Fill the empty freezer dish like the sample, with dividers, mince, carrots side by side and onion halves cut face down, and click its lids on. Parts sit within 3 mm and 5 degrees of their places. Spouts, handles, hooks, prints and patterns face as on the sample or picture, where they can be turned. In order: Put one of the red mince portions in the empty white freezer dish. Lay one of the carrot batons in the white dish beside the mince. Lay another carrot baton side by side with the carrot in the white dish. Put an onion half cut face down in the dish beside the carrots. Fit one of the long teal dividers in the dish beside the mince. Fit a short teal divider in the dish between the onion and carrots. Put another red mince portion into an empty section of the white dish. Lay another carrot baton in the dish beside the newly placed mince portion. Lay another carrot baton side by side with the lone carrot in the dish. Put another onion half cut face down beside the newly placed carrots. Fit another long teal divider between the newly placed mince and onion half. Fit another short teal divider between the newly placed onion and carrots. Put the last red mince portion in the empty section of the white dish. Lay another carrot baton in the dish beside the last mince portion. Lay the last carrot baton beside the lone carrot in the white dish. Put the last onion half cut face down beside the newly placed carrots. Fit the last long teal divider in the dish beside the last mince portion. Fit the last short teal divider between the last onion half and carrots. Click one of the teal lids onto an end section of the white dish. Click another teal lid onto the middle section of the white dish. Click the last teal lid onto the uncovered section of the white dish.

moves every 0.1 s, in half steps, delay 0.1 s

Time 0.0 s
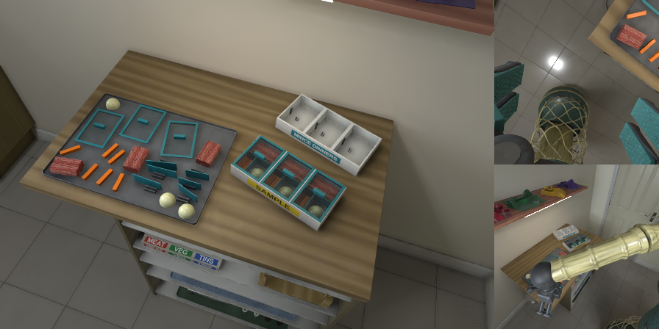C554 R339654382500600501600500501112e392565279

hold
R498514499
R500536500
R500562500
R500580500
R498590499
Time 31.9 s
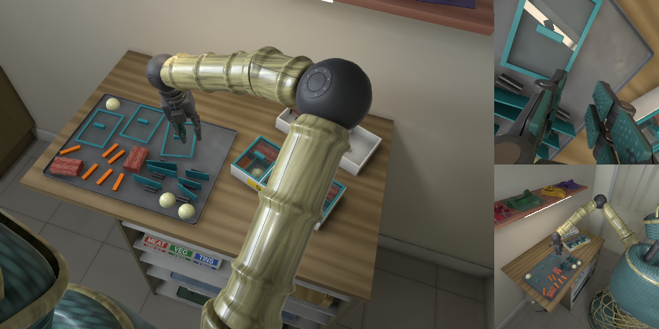C554 R465715429520598502598480509033e536606358

R398500454500528509500e449488514
R398500456499528511500e449488511
R400500457499528511500e447488510
R401502456501526510500e445488509
R399504455502528508500e442488507
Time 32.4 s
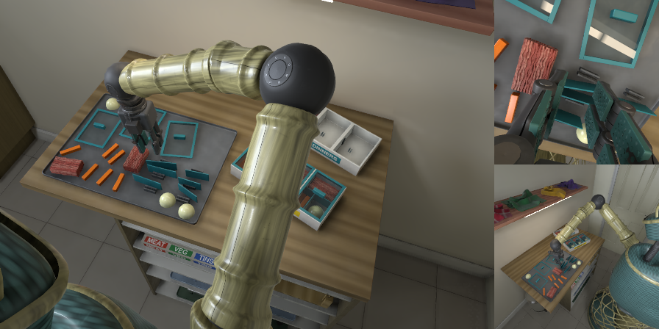C554 R437715417511599498598489483033e522602361

R399508455502528508500e439490508
R400510457501528510500e435490506
R412516461503526511500e441490504
R425522466504526509500e446494503
R445524475503520506500
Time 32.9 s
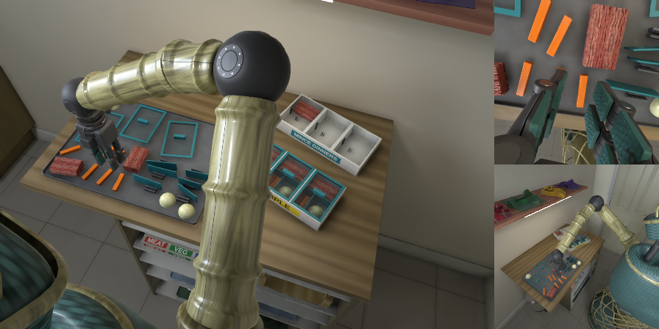C554 R412718405503600499591497458033e504599362

R463524484502514505500
R481514492
R495506497
hold
hold
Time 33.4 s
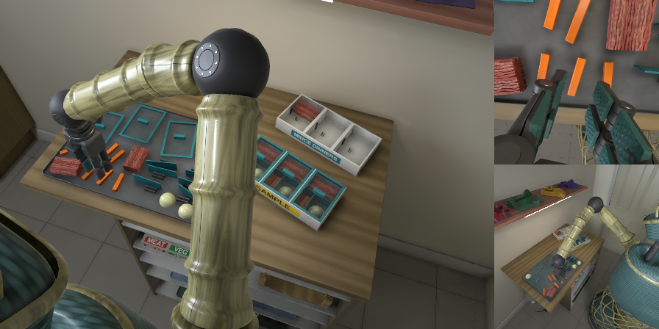C554 R405722402500600500587500451033e496598363

hold
hold
hold
R502500501
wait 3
R497516501
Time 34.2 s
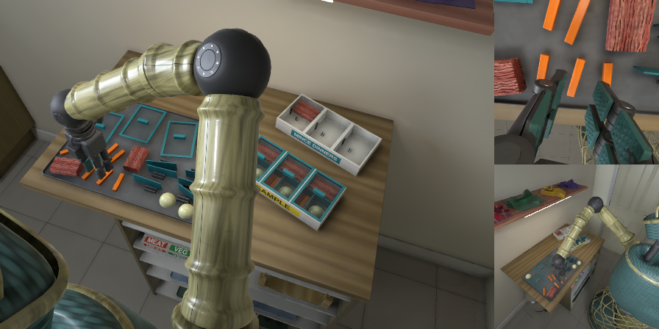C554 R405722403500600500587500451033e497599363

R495532504500498500500
R495540504e489522517
R497538501e491520516
R499534497
R501530498
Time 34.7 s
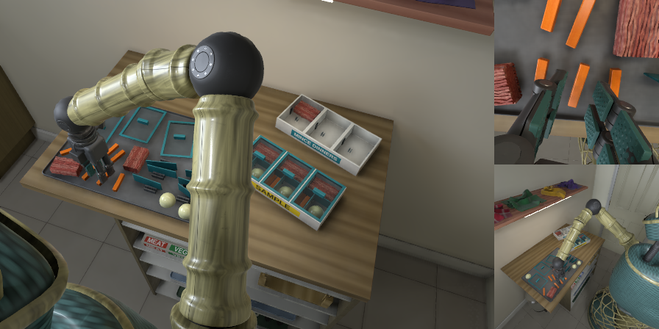C554 R405730403500600500587500452033e494602366

R500522500
R500512500
hold
hold
hold
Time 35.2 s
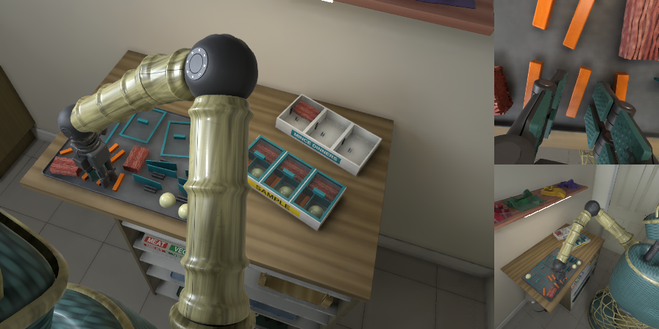C554 R405735403500600500588500452033e492604367

hold
R500500500500500500476
hold
hold
hold
hold
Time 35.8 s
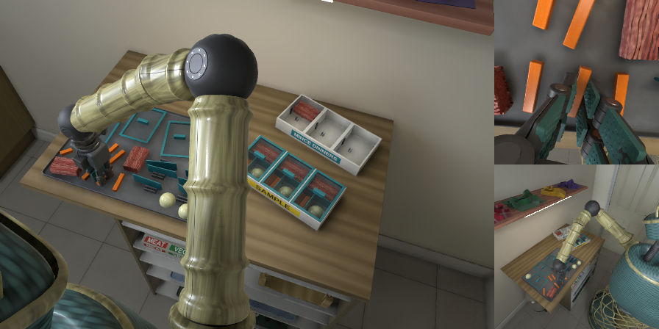C554 R405735403500600500588500452012e492604367

hold
R500498500500500500497
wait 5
R500480500
R500458500e516484488
R508436502e528478481
R520428509e540474476
R549434519e558478477
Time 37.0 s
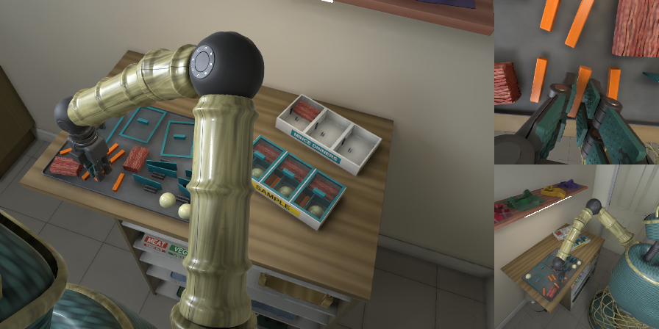C554 R405727403500600500588500452012e496601365

R576450532e577486480
R594468540501502503500e587494481
R598482542501504503500e585500482
R598490542501504503500e583506481
R598494542504504502500e578510481
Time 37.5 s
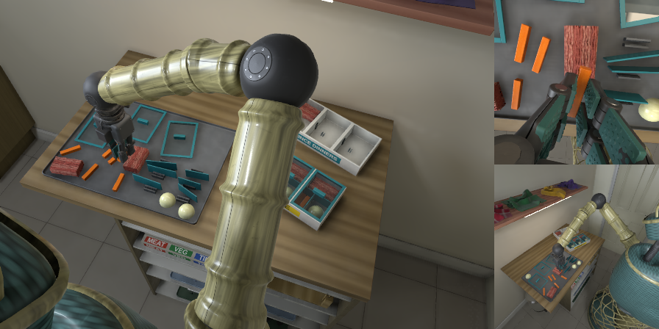C554 R425715412498600501587502450012e516598359

R601496541e578512481
R601498541502502501500e574514481
R600500543501504503500e572518480
R598500542503504504500e570520479
R601500541e567518477
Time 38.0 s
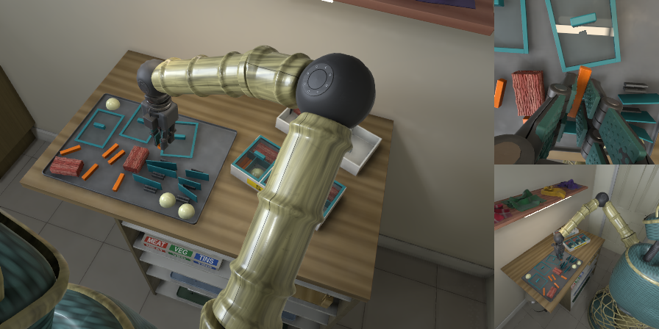C554 R452714423495600502585505448012e537602354

R599500540504502502500e562520479
R598500542504504502500e562524479
R598500542504504502500e559526480
R598498542502504501500e553526481
R600498543501504503500
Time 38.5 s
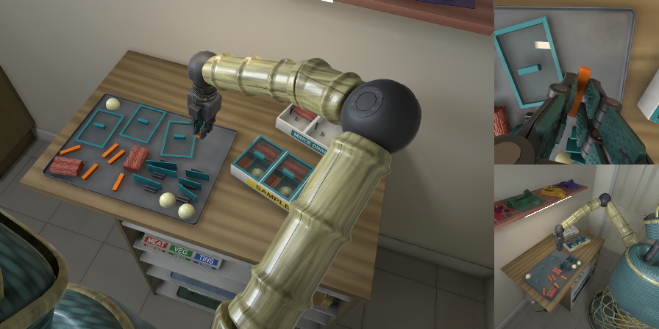C554 R479714434493600505583509446012e555608349

R600500543503502504500
R601500541504502502500e544528481
R599498540504504502500e540530485
R598500542e536530488
R598502542504504502500e533530490
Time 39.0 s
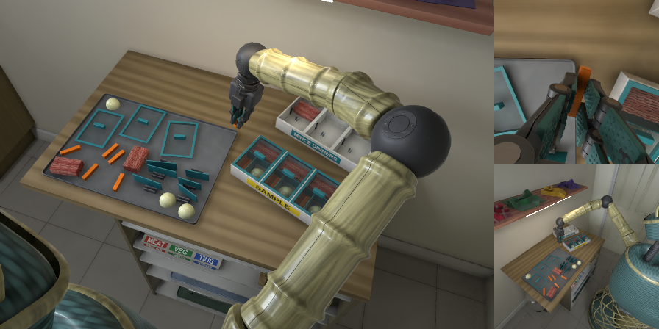C554 R507714446490599507582512443012e568616344

R598504542504504502500e529530493
R600506543504504502500e527534496
R596512541e522536501
R586520538504502502500
R572524530504504502500
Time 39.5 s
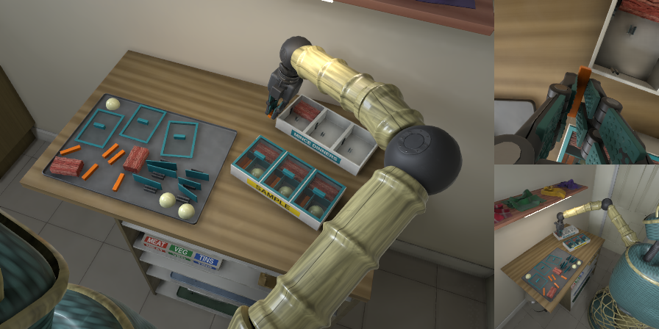C554 R534715457488599509579515441012e576626343

R554524522
R535522515502502501500
R516514509
hold
hold
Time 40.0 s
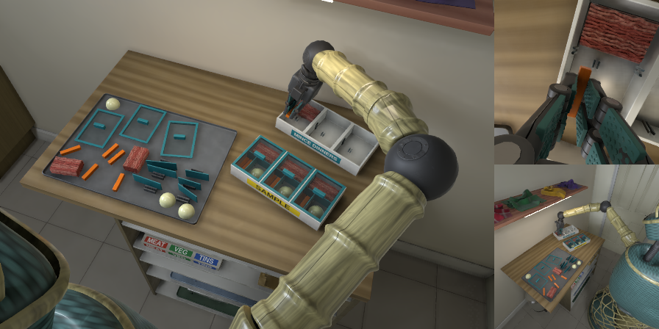C554 R547721463486598510578518440012e578632344

R498498499
hold
hold
R497514501
R497530501e503518506
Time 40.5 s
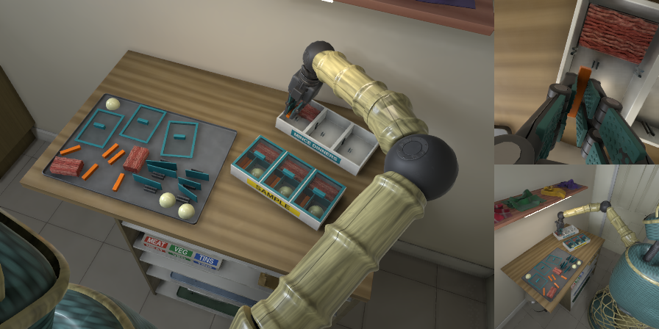C554 R547722463486598511578518440012e578632344

R496542503e502522508
R496544503e501522510
R496538500
R496528500
R497518501
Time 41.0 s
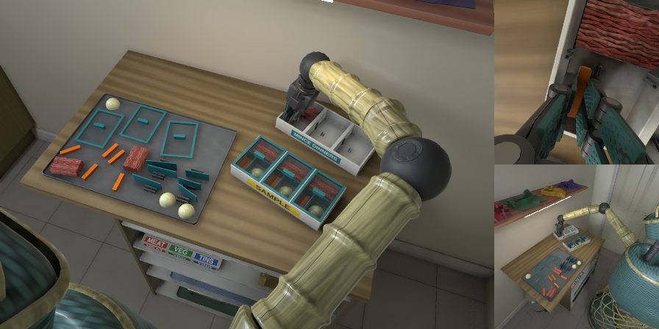C554 R546732463486598510578517440012e578637346

R500510500
R500504500
hold
hold
hold
hold
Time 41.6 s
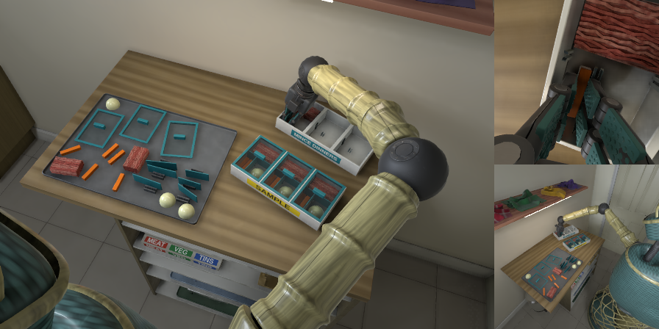C554 R546734463486598511578518440012e578638347

R498498499
hold
R497498501
hold
R498500499
R498500499500500500510
R498498499500500500504
hold
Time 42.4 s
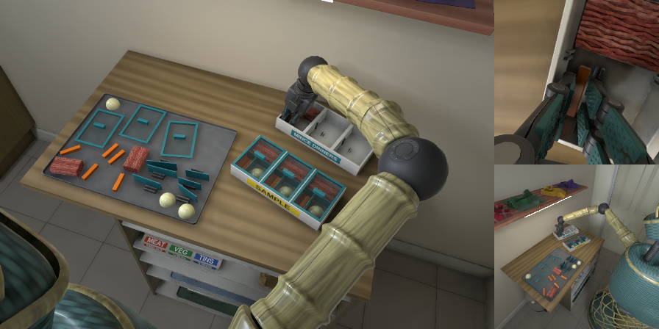C554 R546734463486598511578517440021e578638347

R501488498
R505480496
R520482484497500496500
R533494472495500493500
R528510479495500493500e507498490
